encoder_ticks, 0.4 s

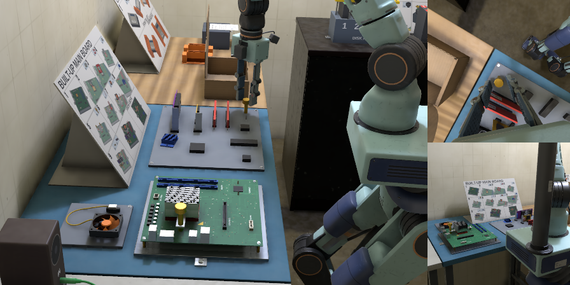R joints 27 33 -21 110 18 39 -107, 366 -322 58, 1 -1 -100, -75 66 -1, 40. Torso joints 336. Base. Camera 344 1208 727, 7 -88 -48, -100 -9 3
2358,2429,1814,3298,2250,2495,826,40,336,0,0,2048

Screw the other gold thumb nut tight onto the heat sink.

2364,2427,1819,3299,2255,2494,819,20,336,0,0,2048
